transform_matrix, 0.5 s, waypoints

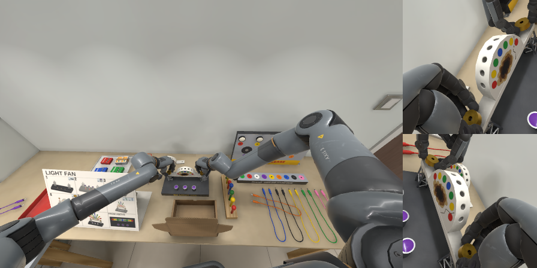R 543 -88 112, -1 0 -100, 87 49 -1, 17, tips 17 29 123, 25 63 124, 6 63 123, -13 41 58. L 580 95 113, -1 1 -100, -73 68 1, 17, tips 16 -29 123, 25 -62 125, 6 -63 123, -13 -41 58. Base. Camera 132 -14 782, 73 -13 -67, -17 -99 0
right matrix: -0.493 0.870 -0.005 0.543 0.870 0.493 -0.001 -0.088 0.002 -0.005 -1.000 0.112; gripper: 0.017; thumb: 0.017 0.029 0.123; index: 0.025 0.063 0.124; middle: 0.006 0.063 0.123; ring: -0.013 0.041 0.058
left matrix: -0.684 -0.729 -0.010 0.580 -0.729 0.684 0.005 0.095 0.003 0.011 -1.000 0.113; gripper: 0.017; thumb: 0.016 -0.029 0.123; index: 0.025 -0.062 0.125; middle: 0.006 -0.063 0.123; ring: -0.013 -0.041 0.058
base: 0.000 0.000 0.000

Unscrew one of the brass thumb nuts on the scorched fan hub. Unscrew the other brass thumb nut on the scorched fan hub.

right matrix: -0.999 -0.033 -0.009 0.545 -0.033 0.999 -0.001 -0.090 0.009 -0.001 -1.000 0.111; gripper: 0.003; thumb: 0.019 0.047 0.117; index: 0.024 0.056 0.122; middle: 0.006 0.056 0.121
left matrix: 0.330 -0.944 -0.013 0.582 -0.944 -0.330 0.003 0.095 -0.008 0.012 -1.000 0.113; gripper: 0.002; thumb: 0.019 -0.048 0.117; index: 0.024 -0.051 0.121; middle: 0.006 -0.056 0.121; ring: -0.013 -0.042 0.057
